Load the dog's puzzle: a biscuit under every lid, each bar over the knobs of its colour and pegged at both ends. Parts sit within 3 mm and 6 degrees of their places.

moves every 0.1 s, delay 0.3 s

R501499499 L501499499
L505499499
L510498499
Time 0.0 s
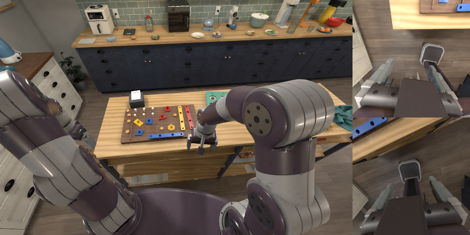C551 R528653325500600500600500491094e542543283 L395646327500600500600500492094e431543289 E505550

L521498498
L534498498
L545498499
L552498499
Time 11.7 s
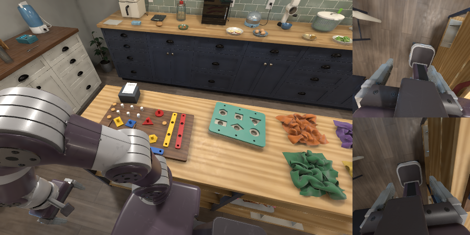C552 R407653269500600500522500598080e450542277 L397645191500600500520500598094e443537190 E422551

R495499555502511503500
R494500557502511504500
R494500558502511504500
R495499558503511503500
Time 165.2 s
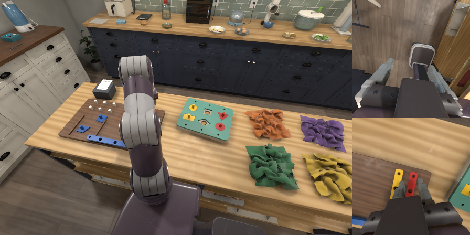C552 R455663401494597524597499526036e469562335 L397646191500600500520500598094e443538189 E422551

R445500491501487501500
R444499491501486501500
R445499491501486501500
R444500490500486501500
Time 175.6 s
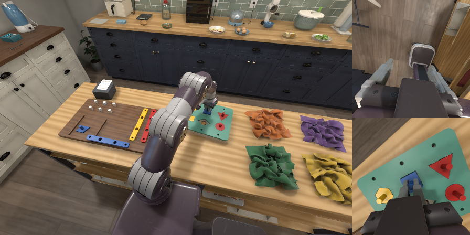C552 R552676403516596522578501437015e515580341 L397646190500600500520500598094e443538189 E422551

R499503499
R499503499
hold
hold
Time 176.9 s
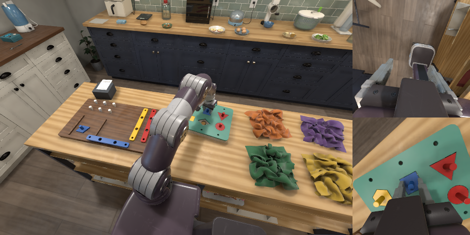C552 R552678403516596521578501438036e515582341 L397646190500600500520500598094e443538189 E422551

R473470495500494500500
R459475493500492500500
R450483491500490500500
R446488491500488500500
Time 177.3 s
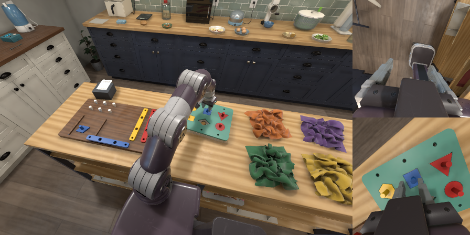C552 R546669402516596522581501441036e511573338 L396646190500600500520500598094e443538189 E422551

R444492491500488500500
R443496490500488501500
R444498490499488501500
R443498490499488501500
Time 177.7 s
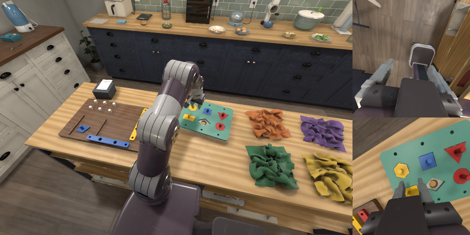C552 R525663399513596525589500454036e500564334 L397646190500600500520500598094e443538189 E422551

R443499490500488501500
R443499490500488501500
R444500490500488500500
R444499490500488500500
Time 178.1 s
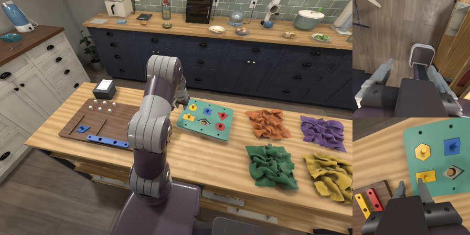C552 R502663395508596527595500470036e490559331 L397646191500600500520500598094e443538189 E422551

R444499490500488501500
R443500489499488501500
R443499489500488501500
R444499489500488501500
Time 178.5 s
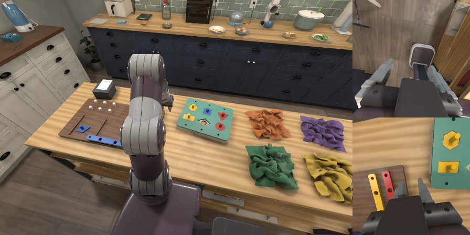C552 R480663391504596528599500486036e480556328 L397646191500600500520500598094e443538189 E422551

R443500489500488501500
R444500490500488501500
R444500489500487501500
R444499489500487501500
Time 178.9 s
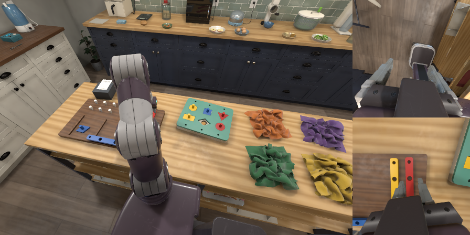C552 R457663387500596528600500503036e469556326 L397646191500600500520500598094e443538189 E422551

R443499489500488501500
R444499489499488501500
R444500489499488501500
R444500489500488501500
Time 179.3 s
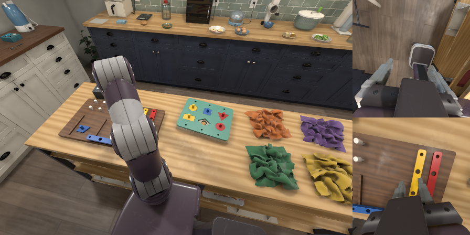C552 R434663383495596527598500520036e459558324 L397646191500600500520500598094e443538189 E422551

R444499489500488501500
R444499489500488501500
R444499489500488501500
R444500489500488501500
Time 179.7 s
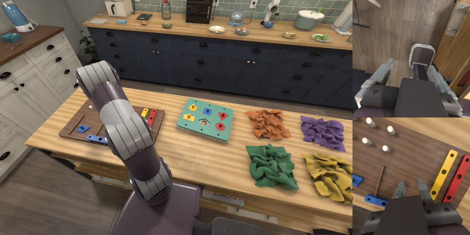C552 R411663378491596525593500536036e449561323 L397646191500600500520500598094e444538189 E422551

R444500489500487501500
R445501489500488501500
R445502489500488501500
R446504489500488501500
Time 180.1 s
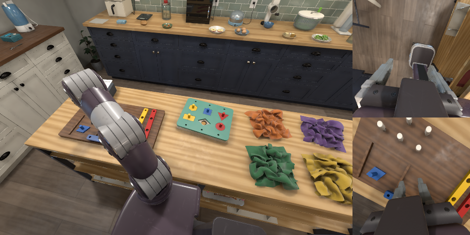C552 R388663374486596523586500552036e438567323 L397646191500600500520500598094e444538189 E422551

R450506490500489501500
R458509491501491501500
R470510493501493501500
R483510496500496501500
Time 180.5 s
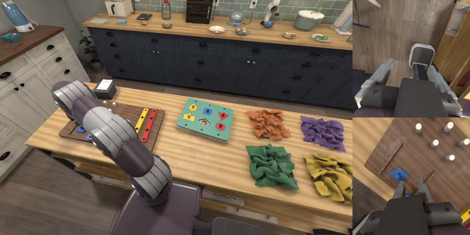C552 R367665370483596520576500565036e427578322 L397646191500600500520500598094e444538189 E422551

R493506498500498501500
R498503499
hold
hold
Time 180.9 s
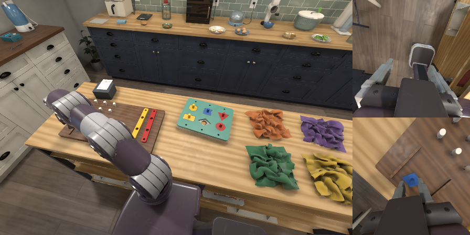C552 R358669368481596519572500570036e422585322 L397646191500600500520500598094e444538189 E422551

hold
hold
hold
R502499499
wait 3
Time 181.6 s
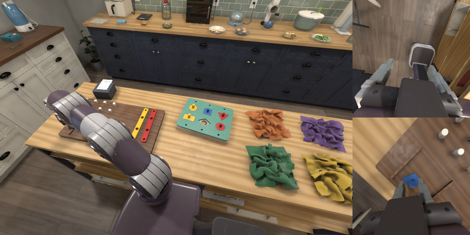C552 R358669368481596519571500570036e422586322 L397646191500600500520500598094e444538189 E422551

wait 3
R502504500
R502510500
R502516500
R502519500
R502516499
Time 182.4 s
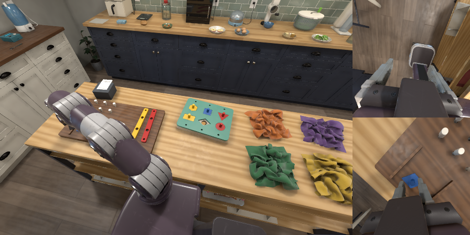C552 R358671369481596519571500570036e421587322 L397646191500600500520500598094e444538189 E422551

R502510499
R501504499
hold
hold
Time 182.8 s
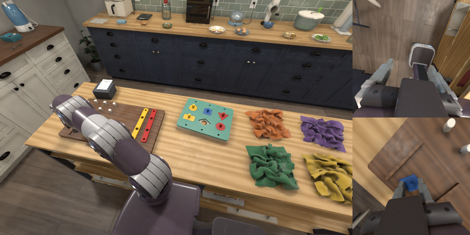C552 R359678369481596519572500570036e421590323 L397646191500600500520500598094e444538189 E422551

hold
R501499499500500500472
hold
hold
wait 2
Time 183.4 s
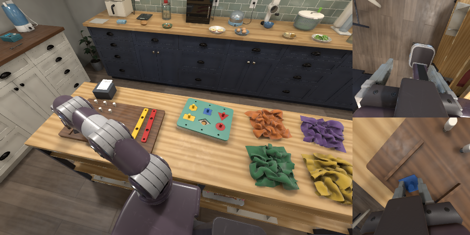C552 R359679369481596520572500570015e421591323 L397646191500600500520500598094e444538189 E422551

hold
R501493499
R502485500
R508472501500501500500
R517465503500502500500
R532465505500504500500
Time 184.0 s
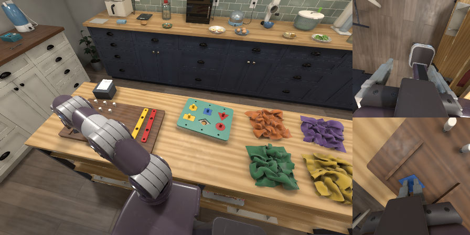C552 R359676369481596520572500570015e421589323 L397646191500600500520500598094e444538189 E422551

R544471507500505500500
R552478509500506500500
R556485510500506499500
R558491510500506499500
